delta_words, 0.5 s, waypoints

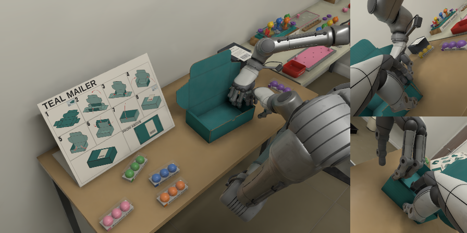R 264 884 1038, -10 99 -4, -68 -10 -72, 3, tips 18 45 130, 25 65 135, 6 63 133, -11 60 130. L 314 844 958, -12 94 30, 33 33 -89, 44, tips 14 -21 134, 25 -81 135, 6 -81 135, -11 -81 131. Base. Camera 916, 0 68 73, 100 0 0

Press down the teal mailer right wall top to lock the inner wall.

R left 2 down 8 near 1 tipaway 0 close 3t501515494i499490496m500497499r500499500 L left 9 up 24 near 2 tipnear 4 cw 2 tipright 1 open 1t499501500i500499500m501500504r500498500
